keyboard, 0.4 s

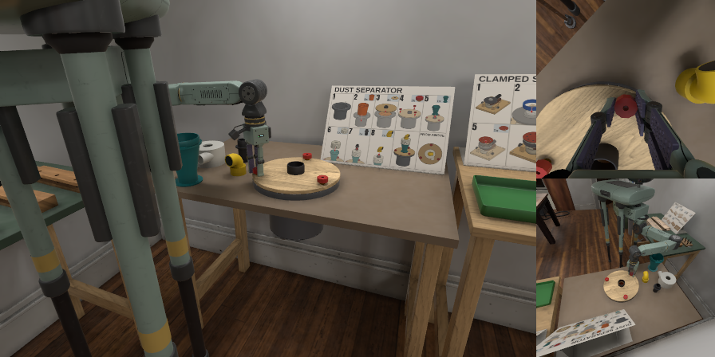R -52 382 973, 0 100 0, -44 0 90, 31. Base. Camera 437, -2 40 92, 100 5 0

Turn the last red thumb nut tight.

> e23 z11
